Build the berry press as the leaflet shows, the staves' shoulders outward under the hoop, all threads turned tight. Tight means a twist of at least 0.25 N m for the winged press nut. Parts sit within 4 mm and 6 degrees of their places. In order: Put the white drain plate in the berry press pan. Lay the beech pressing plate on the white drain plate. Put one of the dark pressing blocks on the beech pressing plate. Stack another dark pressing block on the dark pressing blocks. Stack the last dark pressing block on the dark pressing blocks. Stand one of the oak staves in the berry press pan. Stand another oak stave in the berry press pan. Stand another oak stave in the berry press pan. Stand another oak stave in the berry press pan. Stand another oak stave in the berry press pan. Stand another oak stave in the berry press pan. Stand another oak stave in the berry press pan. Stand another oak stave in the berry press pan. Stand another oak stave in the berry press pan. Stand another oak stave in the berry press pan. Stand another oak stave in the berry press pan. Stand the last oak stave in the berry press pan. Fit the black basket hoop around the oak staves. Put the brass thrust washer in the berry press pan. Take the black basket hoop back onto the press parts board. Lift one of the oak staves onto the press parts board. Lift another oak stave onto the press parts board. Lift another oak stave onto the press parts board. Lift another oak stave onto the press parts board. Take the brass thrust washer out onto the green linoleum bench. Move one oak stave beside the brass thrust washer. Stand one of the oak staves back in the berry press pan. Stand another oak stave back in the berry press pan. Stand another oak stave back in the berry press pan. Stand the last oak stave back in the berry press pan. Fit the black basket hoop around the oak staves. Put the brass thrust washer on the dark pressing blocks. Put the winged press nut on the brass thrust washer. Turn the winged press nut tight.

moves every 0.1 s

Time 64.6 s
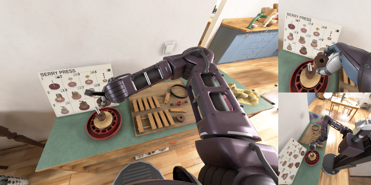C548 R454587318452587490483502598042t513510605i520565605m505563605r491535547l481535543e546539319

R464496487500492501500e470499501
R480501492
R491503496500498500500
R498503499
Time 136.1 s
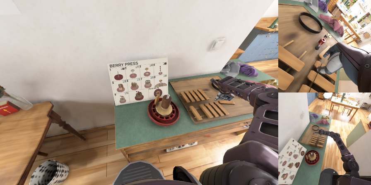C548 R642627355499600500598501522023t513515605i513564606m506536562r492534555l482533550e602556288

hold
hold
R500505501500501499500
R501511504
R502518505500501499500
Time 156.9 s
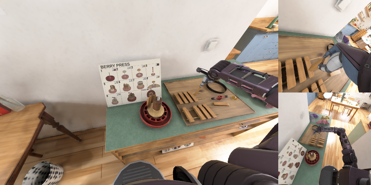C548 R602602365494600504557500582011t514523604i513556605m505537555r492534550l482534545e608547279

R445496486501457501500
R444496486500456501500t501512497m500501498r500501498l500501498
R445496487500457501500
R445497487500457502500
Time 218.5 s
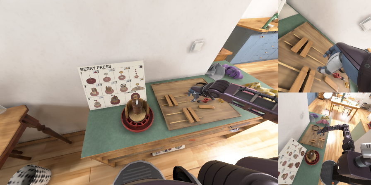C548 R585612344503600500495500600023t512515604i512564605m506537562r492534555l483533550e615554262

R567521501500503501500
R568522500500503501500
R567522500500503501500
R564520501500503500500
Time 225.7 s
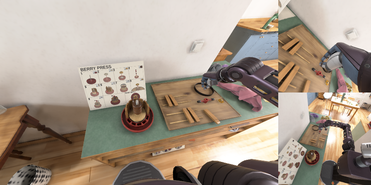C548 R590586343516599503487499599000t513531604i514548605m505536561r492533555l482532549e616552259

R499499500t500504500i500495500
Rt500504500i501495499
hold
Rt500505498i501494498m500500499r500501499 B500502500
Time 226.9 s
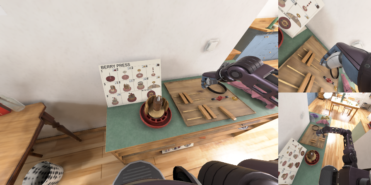C548 R589585343516599503486500599000t513534604i514543605m505537558r492534551l482534546e616552260

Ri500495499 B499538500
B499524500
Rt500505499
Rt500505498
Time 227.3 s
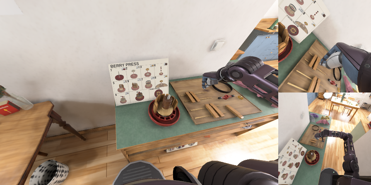C548 R590585343516599502486500599000t513534605i514542605m505537558r492534551l482534546e617552260

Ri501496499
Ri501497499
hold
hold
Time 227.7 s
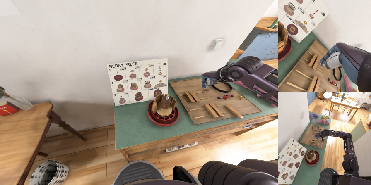C548 R589586343516599502486500599000t512533604i515542605m505537558r492534551l482534546e615552259

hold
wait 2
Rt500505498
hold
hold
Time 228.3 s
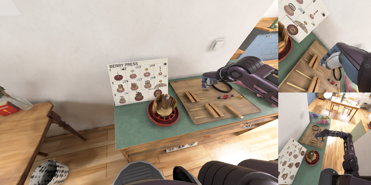C548 R589585343516599502486500599000t512533604i515542605m505537558r492534551l482534546e615552259

R500500500
R506503498500504500500t500502499i500501500m500500501r500500501l500500501
R515508496500508501500t500492500i499511502m500500502r500500502
R530516493500515502500t500483500i498521501m500500504r500499503l500500502
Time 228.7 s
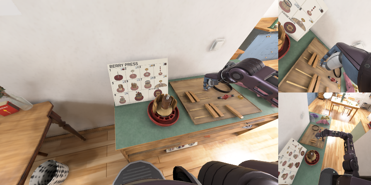C548 R593587342515599501493500600000t512529604i514545606m505537559r492534552l482534547e616552258

R543523491500521503500t500482500i498522501m500500504r500499503
R555530489500527503500i499516499r500500502
R561533488501530503500i499507499l500500501
R565535487501532503500r500500501
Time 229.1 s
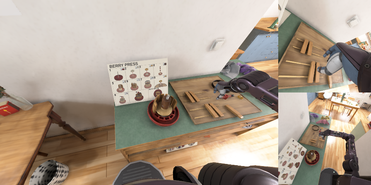C548 R614599338510599497529500596024t512514604i513565606m505537562r492534555l482534549e617554251

R567535486501533503500t501500500e500504492
R567535486502533503500l500499501e500504500
R567535486503533502500i500499499e499504505
R567536486503533502500
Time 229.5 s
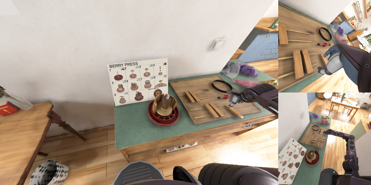C548 R640613333504600496566500575024t513514604i513564605m505537562r492534556l482533550e617555250

R565535486503533502500t500501501
R560532488503530501500
R553528489502526500500t500501500
R540519492502520500500
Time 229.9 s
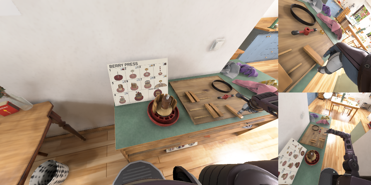C548 R660624329500600498588501548023t513515605i513564605m505537562r492534556l482533550e615554260

R526512495502514500500
R512505498
hold
hold
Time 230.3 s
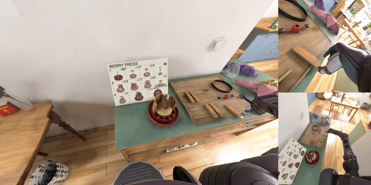C548 R668628327499600500593501537022t513515604i513564605m505537562r492534556l482533550e614555266

R498499500500500499500
hold
hold
hold
R499506498
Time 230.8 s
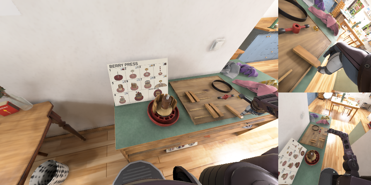C548 R668628328500600500593500537022t513515604i513564605m505537562r492534556l482533550e613555266

R499513497
R499521497500501499500
R499523499
R498519500
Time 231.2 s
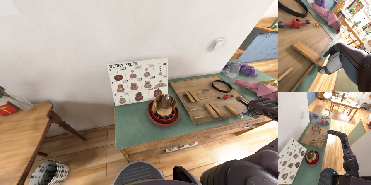C548 R668635327501600500593499536022t513515604i513564605m505537562r492534556l482533550e612557270

R498511501
R498505500
hold
Ri500500501
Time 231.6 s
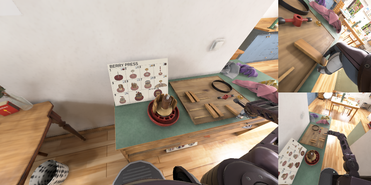C548 R668638328501600501593499536022t513515604i512564605m505537562r492534556l482533550e611558273

hold
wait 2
Rt500505500i501495500
hold
Ri500495500
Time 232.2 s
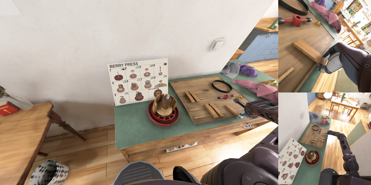C548 R669637328502600501593498536017t513519604i513562605m505537562r492534556l482533550e611558273

Rt500504500i500495500
Ri500495500
R497499500t499504500i500495500
Rt499499500i500497500
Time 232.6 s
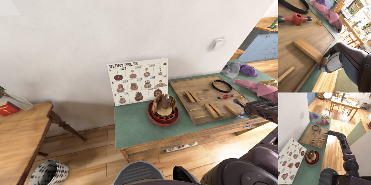C548 R668638327501600500593499536013t513522605i512558606m505537562r492534556l482533550e611559273

Rt500502499i501496499m500500499r500500499
Rm500500498r500500498l501500499
R498496501499500500500t501505499i501495499m500500498l501500498
R497492502497500499500m500500498r500500498
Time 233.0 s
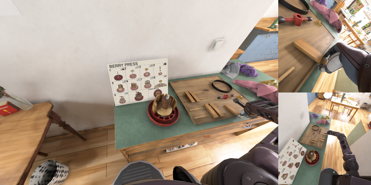C548 R668638328501600499593500536013t513522604i513557605m505537560r492534554l483533548e611558273

R496486504495500498500r500501498
R495481506493500498500t500504500
R494475509492500498500m500500499
R493471514493500498500
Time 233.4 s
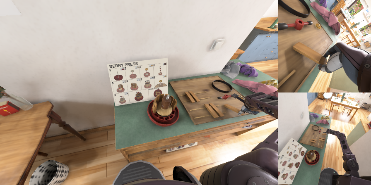C548 R667630330504599490593500536013t513521605i513557605m505537559r492534552l483533548e611557273

R492467517495498498500
R491465519497495499500
R491463518499490499500
R492462516500485500500
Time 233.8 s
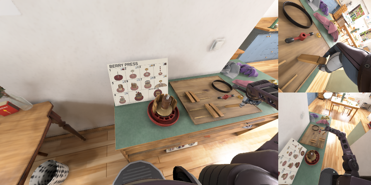C548 R664617337506599487590500544013t513521605i513557605m505537559r492534552l483533548e611553274

R494463513500482500500
R494467510500481500500
R495475507500484500500
R496483505500489500500
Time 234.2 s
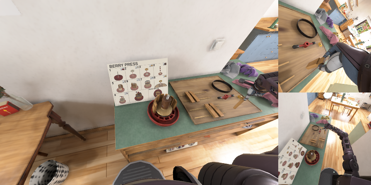C548 R662605341509599489578500563013t513521605i513557605m505537559r492534552l483533548e612551270

R498491502
R499496501501498500500
hold
hold
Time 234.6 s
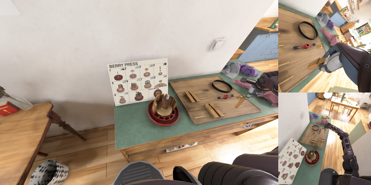C548 R662604342509599490576500566013t513521605i513557605m505537559r492534552l483533548e612551270

R498499499t501504499i500497499
hold
hold
R491498498500497500500t501506499i500495499l500501499
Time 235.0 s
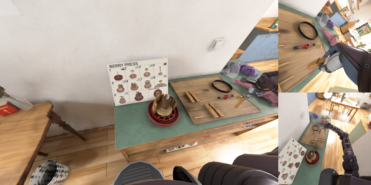C548 R662604342509599490575500566013t513522605i512557605m505537559r492534552l483533548e612551269

R481497495500494500500i501494499m500500499r499500499
R467496490500489500500t501506499m500500498l500501499
R454494486501484501500t501507499i501493499r500500498l500500499
R441493482501480502500t501508498i501492498m500500498r500501498l500500498
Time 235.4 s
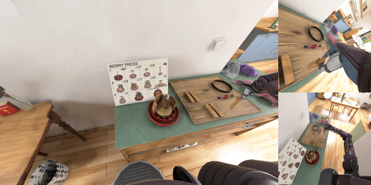C548 R649602338510599492564500577012t514522605i513557605m505537557r492534551l482534546e615553259

R433492480501477503500t500509498i501491498m500500498
R429492479501475503500t500510497i501490497m500500498r500501498l500500498e502512461
R427491479501474503500t500512497i501489497m500500498r500501498l500501498
R427492479501474503500t501513497i502488497
